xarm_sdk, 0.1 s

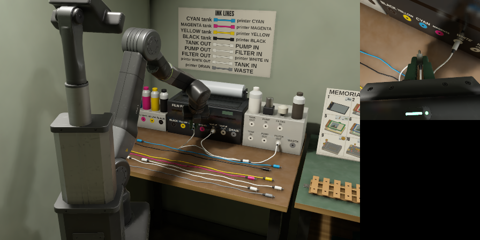R 549 -307 101, 50 7 -87, 12 -99 -1, 11. Camera -968 -224 737, 93 -1 -37, -1 -100 0
arm.set_servo_cartesian([549.3, -307.5, 100.6, -179.6, -30.0, 6.7])
arm.set_gripper_position(87)

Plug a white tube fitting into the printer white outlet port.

arm.set_servo_cartesian([533.3, -359.3, 100.7, -179.9, -29.6, -3.2])
arm.set_gripper_position(0)
